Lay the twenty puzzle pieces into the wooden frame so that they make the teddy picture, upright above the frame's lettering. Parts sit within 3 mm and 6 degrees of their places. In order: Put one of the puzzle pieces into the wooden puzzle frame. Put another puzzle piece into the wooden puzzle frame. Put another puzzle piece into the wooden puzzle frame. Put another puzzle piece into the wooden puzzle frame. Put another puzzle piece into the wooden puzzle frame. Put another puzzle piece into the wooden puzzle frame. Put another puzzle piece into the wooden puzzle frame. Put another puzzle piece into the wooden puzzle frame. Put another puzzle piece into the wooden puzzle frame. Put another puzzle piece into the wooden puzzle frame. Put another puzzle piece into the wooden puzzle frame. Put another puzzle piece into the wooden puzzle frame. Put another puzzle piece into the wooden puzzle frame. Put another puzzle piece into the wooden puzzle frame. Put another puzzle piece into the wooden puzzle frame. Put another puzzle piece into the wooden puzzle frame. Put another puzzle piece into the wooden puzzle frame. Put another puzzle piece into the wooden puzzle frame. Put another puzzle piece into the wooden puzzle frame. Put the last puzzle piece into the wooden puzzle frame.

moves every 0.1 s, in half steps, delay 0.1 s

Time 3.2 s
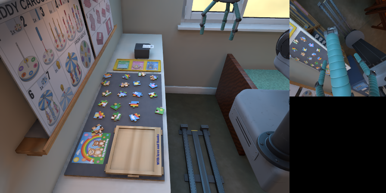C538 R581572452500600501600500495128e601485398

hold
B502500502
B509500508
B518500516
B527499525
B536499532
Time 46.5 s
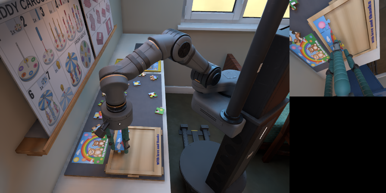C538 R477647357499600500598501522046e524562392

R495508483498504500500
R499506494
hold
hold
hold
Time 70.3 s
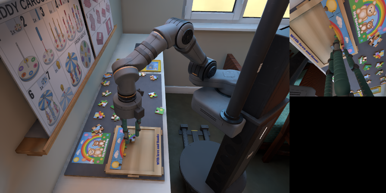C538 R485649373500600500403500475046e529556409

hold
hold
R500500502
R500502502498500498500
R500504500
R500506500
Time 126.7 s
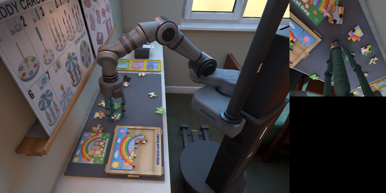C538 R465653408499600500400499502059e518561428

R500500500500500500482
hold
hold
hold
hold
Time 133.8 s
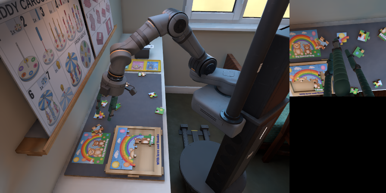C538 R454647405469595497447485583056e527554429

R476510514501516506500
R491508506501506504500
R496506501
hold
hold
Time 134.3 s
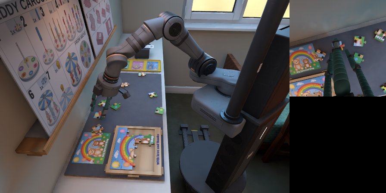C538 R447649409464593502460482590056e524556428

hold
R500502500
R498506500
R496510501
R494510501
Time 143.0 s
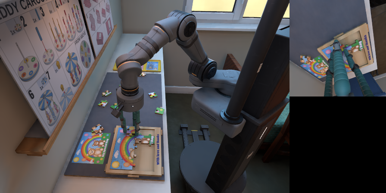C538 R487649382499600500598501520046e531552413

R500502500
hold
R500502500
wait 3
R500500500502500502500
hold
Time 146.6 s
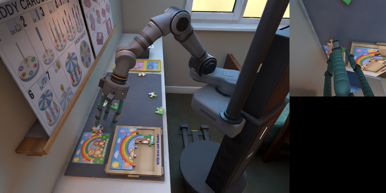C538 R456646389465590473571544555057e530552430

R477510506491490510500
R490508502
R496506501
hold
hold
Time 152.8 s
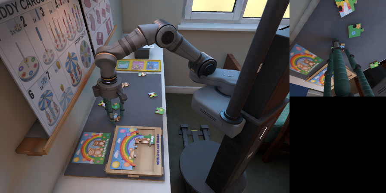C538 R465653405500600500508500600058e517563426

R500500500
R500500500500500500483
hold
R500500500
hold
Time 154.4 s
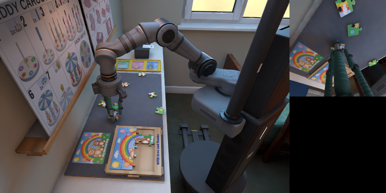C538 R465649404500600500508500600046e518562426

R510492486500478500500
R520490472500454500500
R529492458500432500500
R538494447502416500500
R543496442502406500500
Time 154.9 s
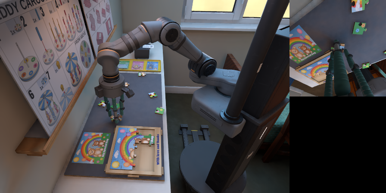C538 R469647399499600500475500597046e521560424

R545498440500400498500
R545500440500400498500
R545500440500402498500
R544500438500402500500
R545500440500402500500
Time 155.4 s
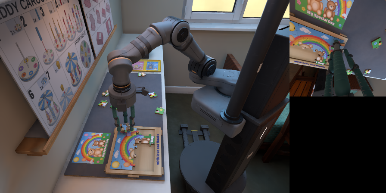C538 R481647383500600500408499538046e527557415

R543500440500400500500
R539500445500406500500
R538502449500416498500
R531502458498432498500
R521506468498448500500
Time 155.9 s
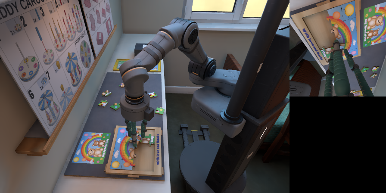C538 R493647367499600500412499452046e533556407

R513508482500470500500
R507510491500486500500
R502508498
hold
R500502500500500500500
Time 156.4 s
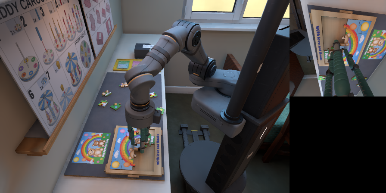C538 R496649362499600500428499430046e534557404

hold
hold
hold
R500500502
R500502502500500498500
hold
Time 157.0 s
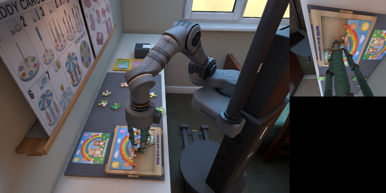C538 R496649362499600500428499430046e534557404

hold
hold
R500504500
R498508500
hold
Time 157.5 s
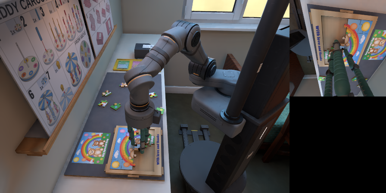C538 R496650362500600500428500430046e534557404

hold
hold
hold
R500500500500502498510
R500500500498502498509
hold
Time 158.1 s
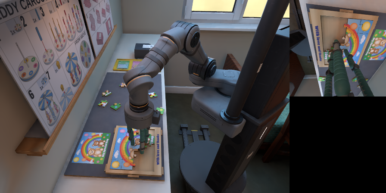C538 R496650362500600499428500431050e533558404

R500500500500500500500
hold
hold
hold
R502496500500500500504
R502492502
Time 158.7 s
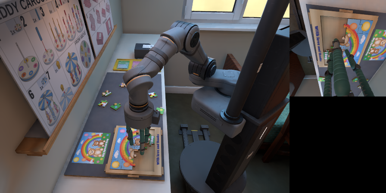C538 R496651362500600499428500431055e533558404

R502490512500504500500
R504490526500510500500
R511492553500522500500
R516494581500532500500
R519498602500540500500
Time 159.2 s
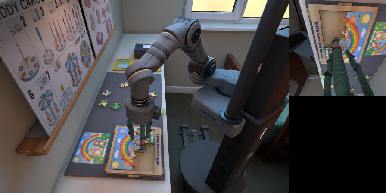C538 R497648369500600499422500438059e535555409

R523500614500544500500
R526500617502546500500
R524498618502546498500
R524500616502546498500
R524500616502548500500
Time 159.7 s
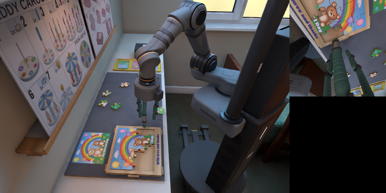C538 R503648399499600499403499474059e544546432

R524500616502548500500
R524500616502546498500
R524500616502544498500
R523500610502544500500
R520504596502538500500
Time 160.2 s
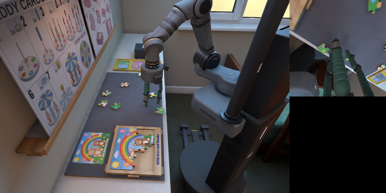C538 R509648431499600499402499518059e554541451

R515508577502530498500
R509510551502522498500
R505510532502514500500
R505508515
R501506504
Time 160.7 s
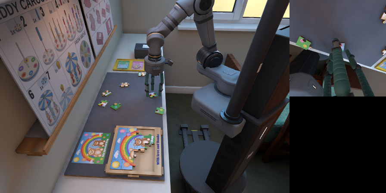C538 R512650449500600500410500543059e558541460

hold
hold
hold
R502506500
R502510498
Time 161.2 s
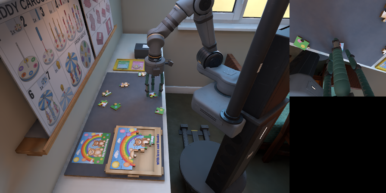C538 R512651450500600500410500544059e558541460

R502510498
R500508500
hold
hold
R500500500500500500482
hold
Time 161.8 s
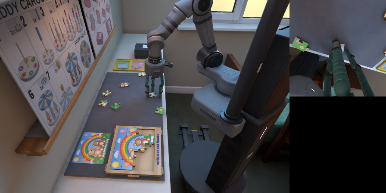C538 R512653450500600500410500543059e557541460

hold
hold
hold
hold
hold
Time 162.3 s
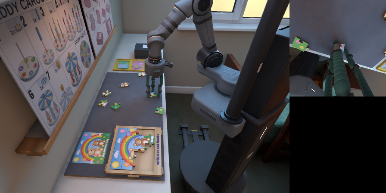C538 R512653450500600500410500543047e557541460

R500500500500500500490
R500498500
R500494500
R500488500
R500482500
R500480500
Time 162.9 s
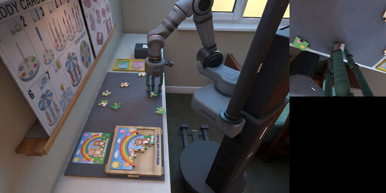C538 R512652450500600500410500543046e558541460

R500488500
hold
hold
R496496489500502500500
R493492473500504500500
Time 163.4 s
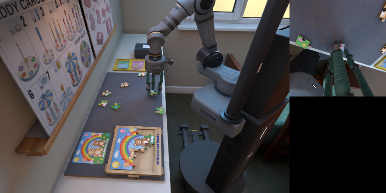C538 R513649450500600500410500543046e559540460

R487492445500508500500
R480492420500514500500
R475494401500516500500
R473498389500518500500
R472500385500518502500
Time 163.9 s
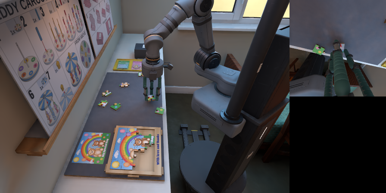C538 R509647433500600501415500552046e554541451

R472500383498518502500
R472500385498518502500
R473500387498518500500e464526433
R473500391498518500500
R475500401498516502500
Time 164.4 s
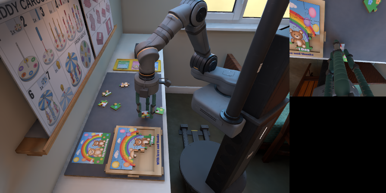C538 R501647401500600501425499566046e544546432

R480502420498512502500
R486506442498508502500
R490508467498506502500
R495508485
R499508496
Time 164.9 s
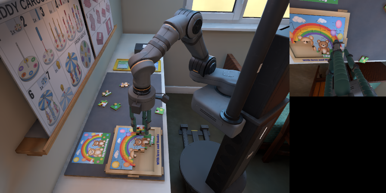C538 R497648382499600501433499574046e538551418

hold
R500502500
hold
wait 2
R500500502500500498500
R500502500
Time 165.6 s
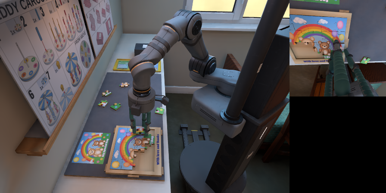C538 R497649381499600500433499574046e537552418

R500502500
hold
hold
hold
R500502500500500498500
R500504500
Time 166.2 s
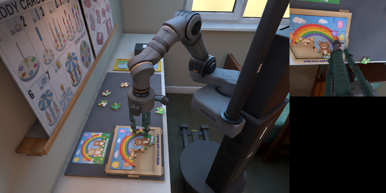C538 R497649381500600500433500574046e537552418

R500504500
R500504500
R500502500
hold
hold
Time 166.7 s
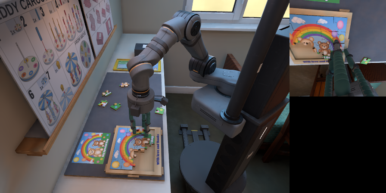C538 R497650381500600500433500574046e536553418

hold
R500500500498502502500
R500502500
R500504500500500502510
R500502500500500500509
hold
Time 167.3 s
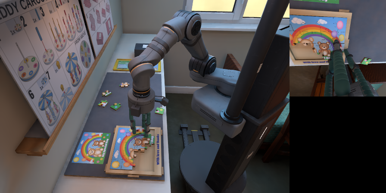C538 R497651381499600500433500575049e537552418

R500500500
hold
hold
hold
R500496500500500500504
R500490502
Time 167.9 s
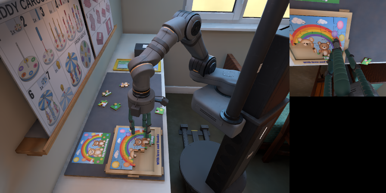C538 R497651381499600499434500575055e537552418

R498488511
R492490526500502500500
R485492553500506500500
R479496577500508500500
R474498596500510500500
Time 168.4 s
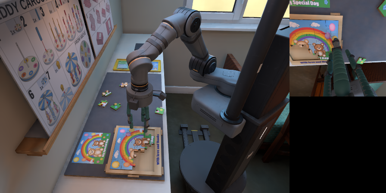C538 R495648389499600499436500577059e537551422

R471500606500512500500
R472500610500514500500
R470500613500514500500
R470500611502512500500
R470500611502512500500
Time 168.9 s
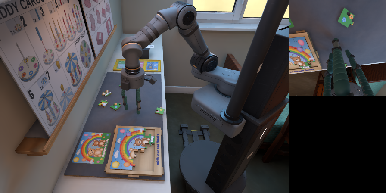C538 R486648419499600499445500584059e536549439

R470500611500512500500
R470500611500512500500
R470502611502512500500
R470502611502512500500
R472500608500512500500
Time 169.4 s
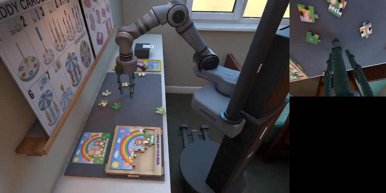C538 R478648449500600499455501589059e533552454

R471500606500512500500
R475504591502510502500
R480508572502508502500
R486510549
R491512530500504500500
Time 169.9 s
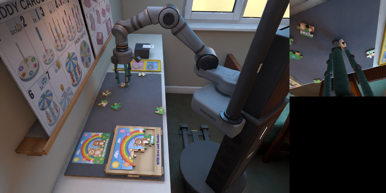C538 R471649474500600499463501593059e527557467

R496510513
hold
R500502498
hold
hold
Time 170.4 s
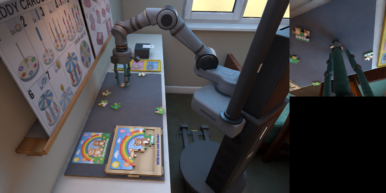C538 R470651476500600499464501593059e526559469

hold
R500504500502500500500
R500508500
R500510500
R500506500
hold
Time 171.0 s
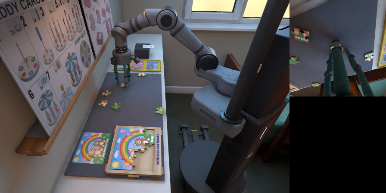C538 R470652476500600500464500593059e525560469

R500500500
R500500500500500500482
hold
hold
hold
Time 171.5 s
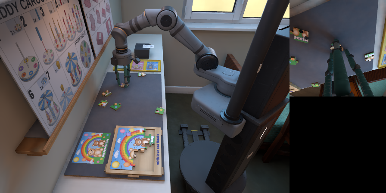C538 R470653476500600500464500593049e525560469

hold
hold
hold
R500494500500500500490
R500488500
R498482500
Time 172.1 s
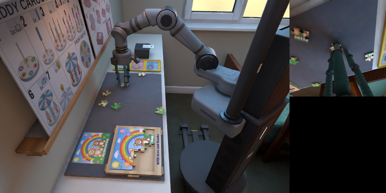C538 R470652476500600500464500593046e526560468

R500482500
R500488500
hold
hold
hold
